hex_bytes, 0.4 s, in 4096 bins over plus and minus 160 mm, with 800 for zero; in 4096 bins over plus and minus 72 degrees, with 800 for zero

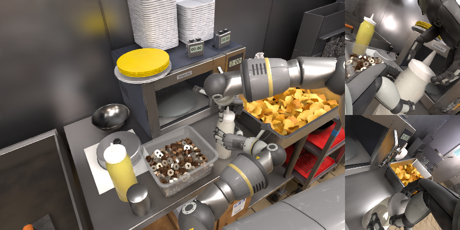R 159 529 623, 0 100 0, 69 0 72, 49, tips 13 8 105, 18 69 105, 4 70 105, -10 64 102, -24 65 92. L 164 592 613, -5 29 95, 100 0 6, 59, tips 12 -7 104, 18 -79 107, 4 -78 105, -11 -76 102, -23 -77 91. Camera 741, -5 64 77, 100 7 0

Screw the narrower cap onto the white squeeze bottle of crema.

8058078028008009BD94A8008008008008008008008008008008008008008008008028007FA84B8007EE7558147F78017FB7EF800800800800800800800800800800
